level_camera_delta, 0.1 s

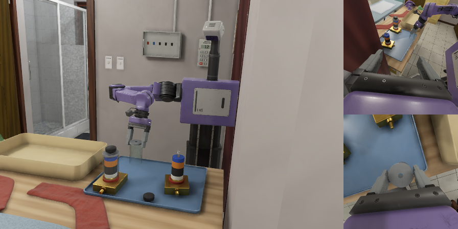R -143 418 1102, -12 95 -30, -93 0 38, 66. L 345 182 1083, -85 49 -20, -18 9 98, 94. Base. Camera 521, 1 24 97, 100 -5 0

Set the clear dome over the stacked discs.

R500500500500500500492 L500500500 B500500500
